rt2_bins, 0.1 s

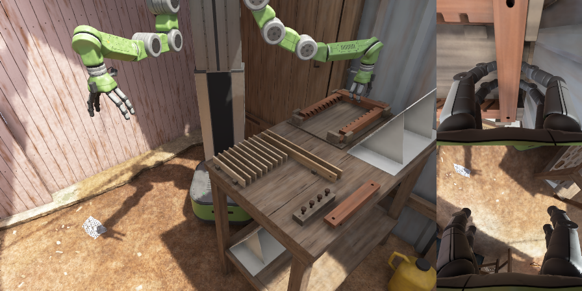R 541 -321 266, 0 0 -100, 15 99 0, 126, tips 18 -74 147, 18 74 147, -18 74 147, -18 -74 147. L 26 730 53, 0 0 -100, -68 73 0, 33, tips 19 24 146, 18 -25 146, -18 -25 146, -18 24 146. Base. Camera 1356 198 722, -80 -13 -59, -11 99 -7

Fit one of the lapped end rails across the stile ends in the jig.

0 128 128 128 128 128 128 0 128 128 128 128 128 128 128 128 128 128 128 128 128 128 126 128 128 128 218 128 128 128 128 128 128 128 128 128 128 128 128 128 128 128
